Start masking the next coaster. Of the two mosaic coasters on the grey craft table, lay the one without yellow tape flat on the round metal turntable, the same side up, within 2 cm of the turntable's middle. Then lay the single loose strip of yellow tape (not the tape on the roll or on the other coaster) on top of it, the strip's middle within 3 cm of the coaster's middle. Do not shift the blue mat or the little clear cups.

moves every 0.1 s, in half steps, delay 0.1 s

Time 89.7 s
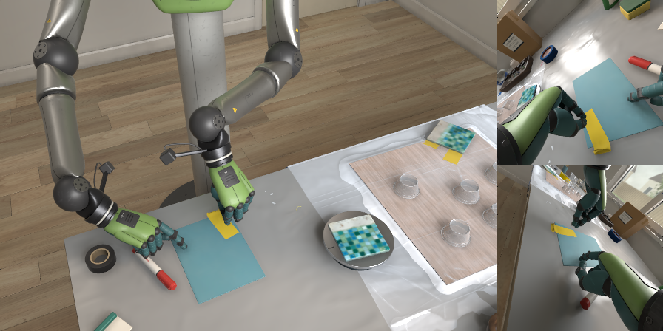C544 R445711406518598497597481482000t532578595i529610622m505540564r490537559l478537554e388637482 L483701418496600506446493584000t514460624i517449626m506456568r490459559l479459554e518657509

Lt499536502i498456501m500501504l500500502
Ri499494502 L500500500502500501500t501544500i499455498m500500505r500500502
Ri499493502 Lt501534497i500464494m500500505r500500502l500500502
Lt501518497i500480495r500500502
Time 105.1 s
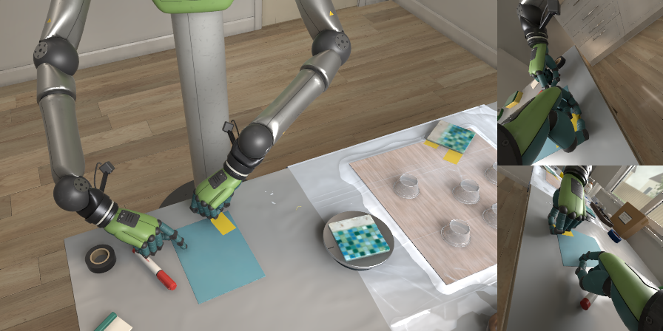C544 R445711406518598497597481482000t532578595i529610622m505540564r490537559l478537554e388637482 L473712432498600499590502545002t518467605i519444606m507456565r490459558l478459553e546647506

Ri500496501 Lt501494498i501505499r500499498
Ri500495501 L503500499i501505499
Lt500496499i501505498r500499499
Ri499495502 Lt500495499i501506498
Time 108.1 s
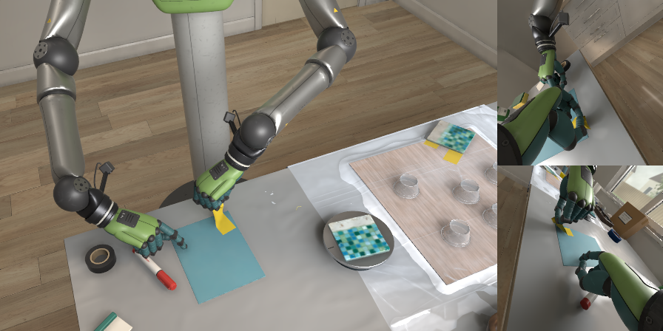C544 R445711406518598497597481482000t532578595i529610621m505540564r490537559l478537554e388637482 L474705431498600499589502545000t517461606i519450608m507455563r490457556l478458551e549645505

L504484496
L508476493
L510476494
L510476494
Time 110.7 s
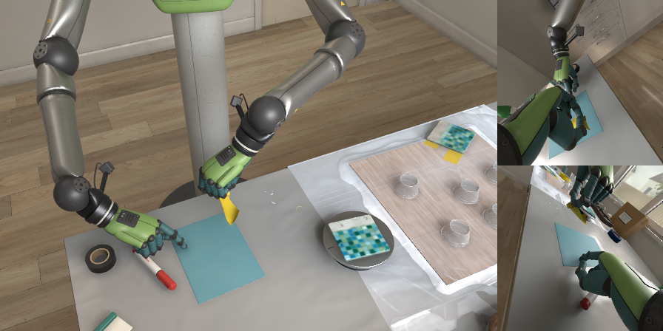C544 R445710406518598497597482482000t532578595i528608622m505540564r490537559l478537554e387637482 L479691428498600499590502544000t517461606i519450608m507455563r490457556l478458551e554640503

R496456503i500496501 L547482486500496500500
R495436506i501502499e441476502 L558476482499490502500
R481430520500500500500i501504499e423472511 L571476479499488502500
R467432535i500505499 L576482477500488500500
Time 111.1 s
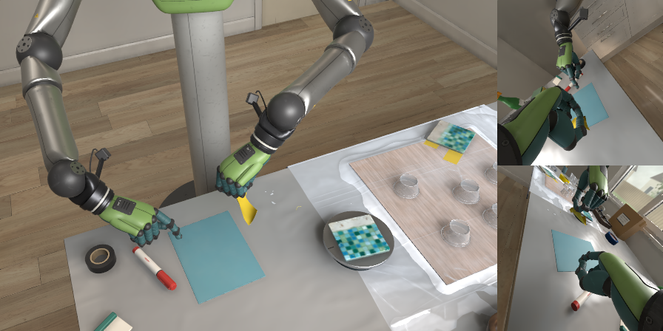C544 R444700407516599497597483482000t532578595i529606622m505540564r490537559l478537554e379634483 L490688425497600499587503549000t517461606i519450608m507455563r490457556l478458551e558638505

R455440545 L579486476501486498500
R450450551 L579492476500486500500
R446456556 L581496476500486500500e527484509
R447458557 L580500477500488500500
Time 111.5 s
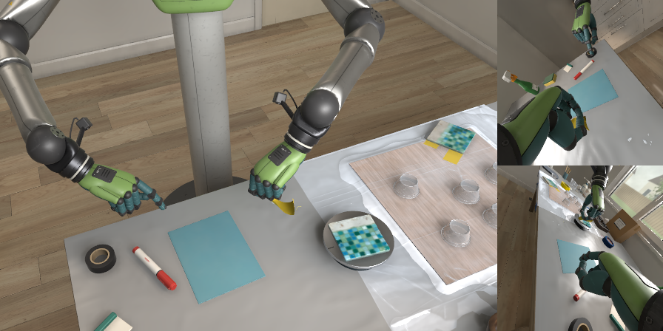C544 R433688417516599496597484482000t532578595i528610622m505540564r490537559l478537554e360629489 L507685419498600499582503557000t517461606i519450608m507455563r490457556l478458551e565635507

R450460551 L581500476500488500500
R455462547 L579502476500486500500
R463470539 L580500475501486498500
R472476529e468478524 L580502477501486498500
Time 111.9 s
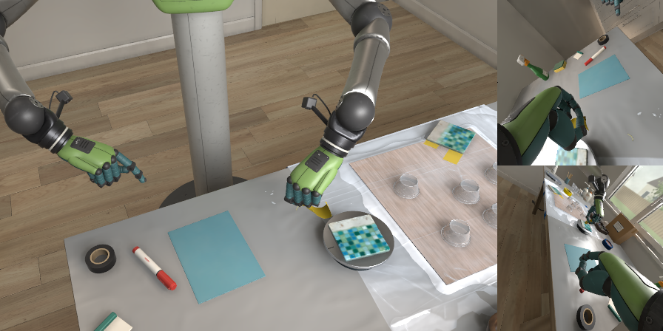C544 R422679428516599496597483482000t532578595i528610622m505540564r490537559l478537554e345624499 L525685414498600499576503565000t517461606i519450608m507455563r490457556l478458551e569632509

R484488514e483484512 L579506476500488500500
L574510476498488499500
L561514481
L549516486500498500500
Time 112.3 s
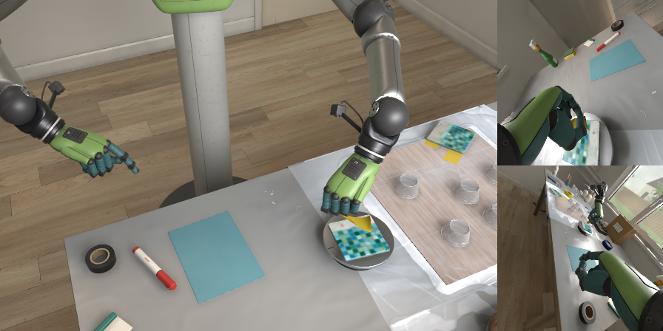C544 R420677431516599497597483482000t532578595i528610622m505540564r490537559l478537554e340621503 L542687409498600498569503572000t517461606i519450608m507455563r490457556l478458551e570630508

L534514490500498500500
R500500500 L523512494
L513506497
L504502497
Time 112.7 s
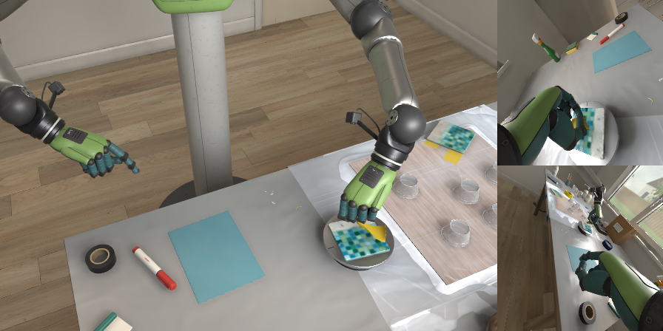C544 R420677431516599497597483482000t532578595i528610622m505540564r490537559l478537554e340621502 L549689407498600498569503573000t517461606i519450608m507455563r490457556l478458551e568630506

hold
hold
hold
hold
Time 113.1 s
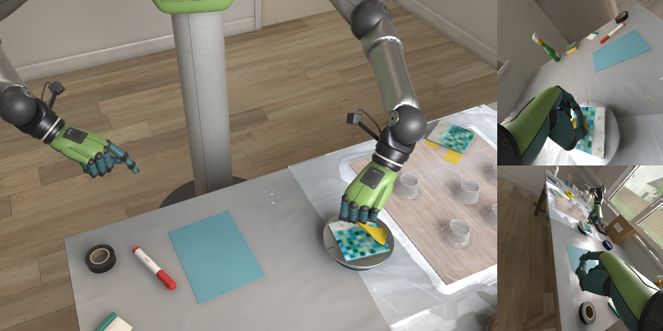C544 R420677431516599497597483482000t532578595i528610622m505540564r490537559l478537554e340621502 L549690407498600498569503573000t517461606i519450608m507455563r490457556l478458551e568630506

hold
L495510502
L490520502
L487526503
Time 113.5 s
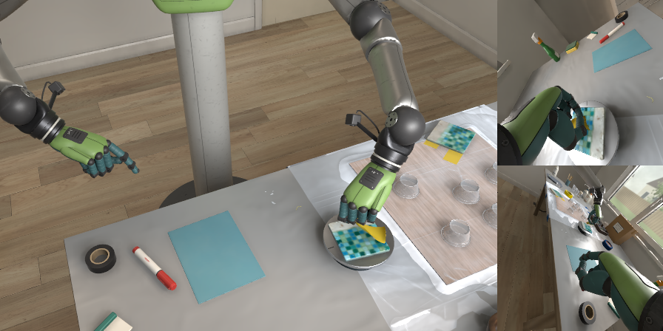C544 R420677431516599497597483482000t532578595i528610622m505540564r490537559l478537554e340621502 L548691407498600498569503573000t517461606i519450608m507455563r490457556l478458551e568630506

L489528504
L492530503
L496528500
L498522499
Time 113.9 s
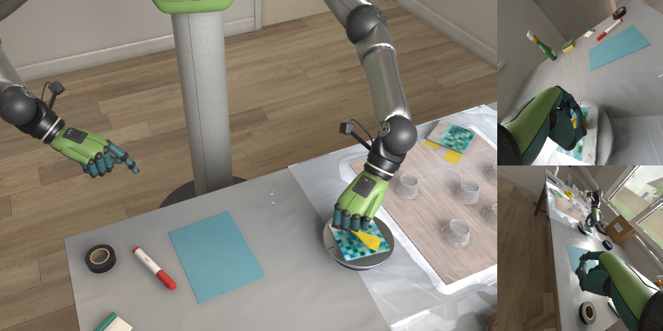C544 R420677431516599497597483482000t532578595i528610622m505540564r490537559l478537554e340621502 L546697408498600498569503573000t517461606i519450608m507455563r490457556l478458551e565633506

L498516499
L500510500t501497498i501501497m500500502r500501502l500501501
Lt501506500i499490499m500501503r500501504l501502503
Lt500512501i497483500m500501509r500502508l500501505
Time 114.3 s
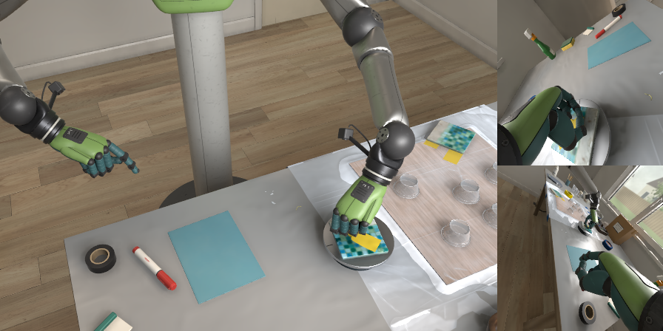C544 R420677431516599497597483482000t532578595i528610622m505540564r490537559l478537554e340621502 L546700408498600498569503573000t517461606i520449607m507455564r490458557l478459552e563634505

Lt500513501i497483501m500500507l500501504
Lt499510501i498490501m500500506
Li500497500m500500504r500500502l501500502
Lt500502500r500500502
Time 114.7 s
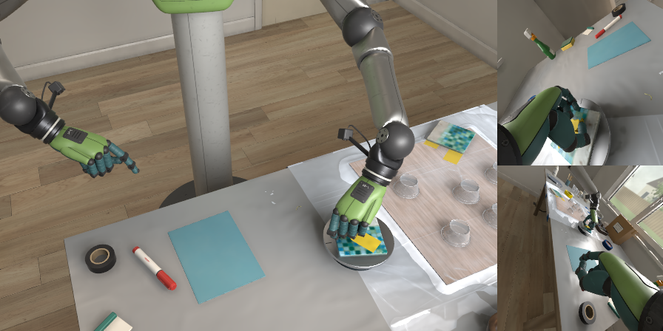C544 R420677431516599497597483482000t532578595i528610622m505540564r490537559l478537554e340621502 L546700408498600498569503573016t517475607i517431608m507456572r490460564l478461557e563634505

Lt500499500l501500502
hold
Lt500499500
Ll500500501
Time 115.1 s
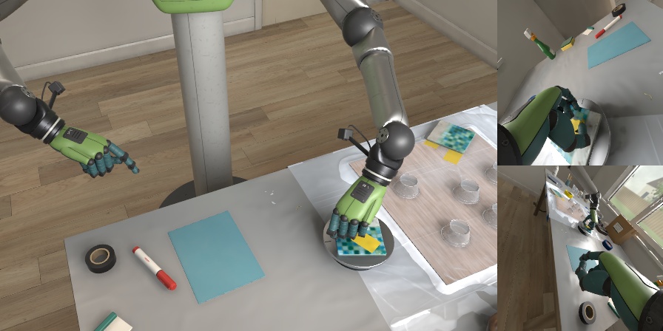C544 R420677431516599497597483482000t532578595i528610622m505540564r490537559l478537554e340621502 L546700408498600498569503573016t517475607i517431607m507456575r490460566l479461559e563634505

hold
L500498500t500502500i499498500
L502492501
L501484503t500503500i500497500
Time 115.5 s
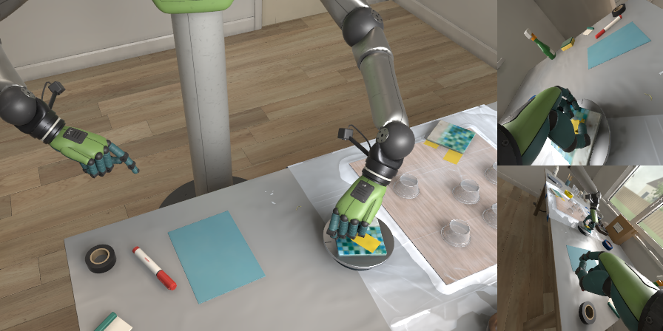C544 R420677431516599497597483482000t532578595i528610622m505540564r490537559l478537554e340621502 L546700408498600498569503573017t517475607i517430607m507456575r490460566l479461559e563634505

L501474503t500503500i500497500
L502466501t500503500e520484505
L502460501t499504500i499497500
L502458501
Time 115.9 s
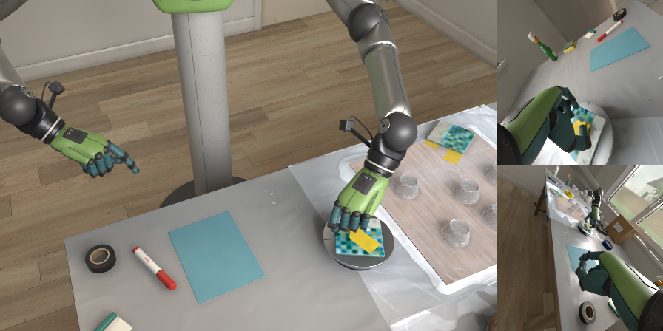C544 R420677431516599497597483482000t532578595i528610622m505540564r490537559l478537554e340621502 L546693408498600498569503573022t517479607i517427608m507456575r490460566l479461559e567632507

L499474502
L500490500i500499500
hold
hold
L499478506t500503500i500497500
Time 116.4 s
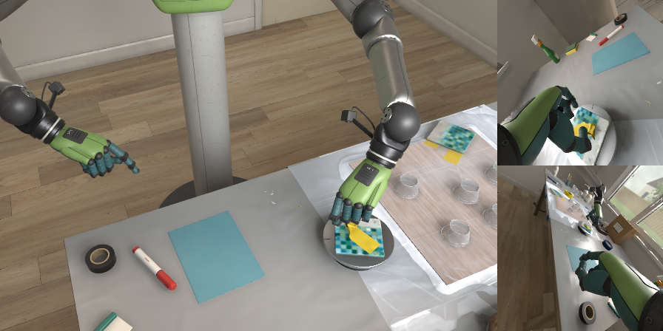C544 R420677431516599497597483482000t532578595i528610622m505540564r490537559l478537554e340621502 L546689408498600498569503573026t516481607i516425608m507456575r490460566l479461559e569630507

L500454518t499508508i499492508
L506440538t499509509i499494507
L512434557i499495506
L518438571
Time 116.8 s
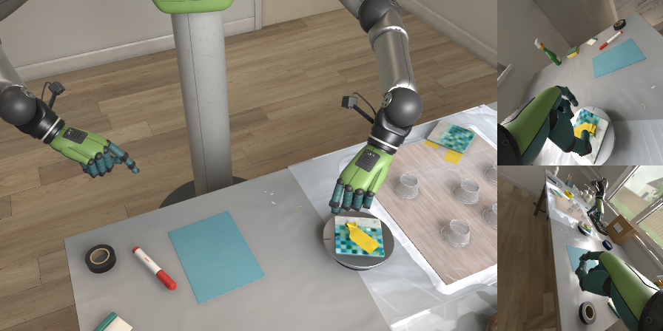C544 R420677431516599497597483482000t532578595i528610622m505540564r490537559l478537554e340621502 L547680412499600498569503573036t515488613i515418614m507456575r490460566l479461559e575628512

L521448580e563470571
L519456579
L517460569
L514466558
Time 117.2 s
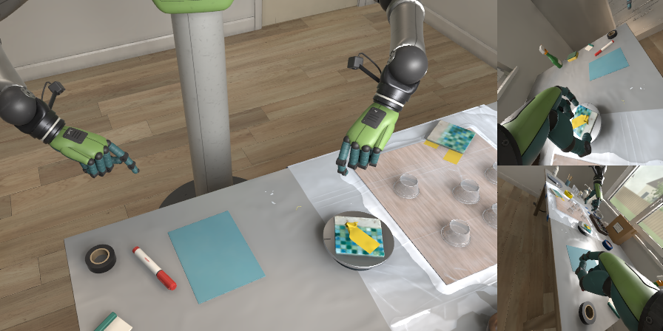C544 R420677431516599497597483482000t532578595i528610622m505540564r490537559l478537554e340621502 L551668429499600498569503573040t515491616i515416616m507456575r490460566l479461559e588622527

L512476544
L506486523
hold
L500500500
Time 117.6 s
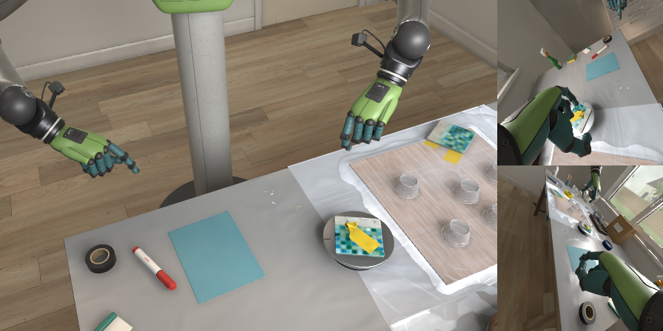C544 R420677431516599497597483482000t532578595i528610622m505540564r490537559l478537554e340621502 L553662438498600498569503573040t515491616i515416616m507456575r490460566l479461559e594618536

hold
hold
hold
hold
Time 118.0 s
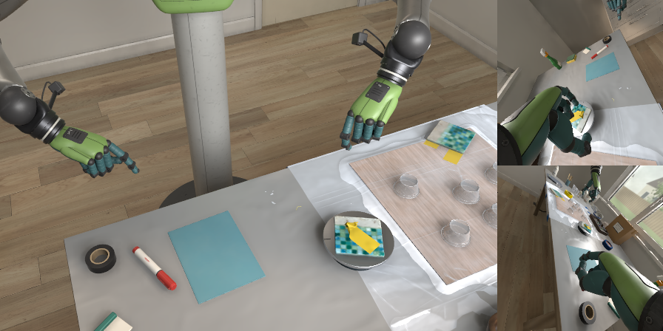C544 R420677431516599497597483482000t532578595i528610622m505540564r490537559l478537554e340621502 L553662438498600498569503573040t515491616i515416616m507456575r490460566l479461559e594618536

hold
hold
hold
hold
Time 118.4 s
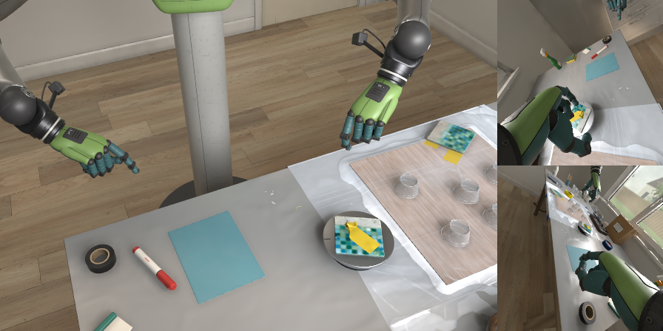C544 R420677431516599497597483482000t532578595i528610622m505540564r490537559l478537554e340621502 L553662438498600498569503573040t515491616i515416616m507456575r490460566l479461559e594618536

done
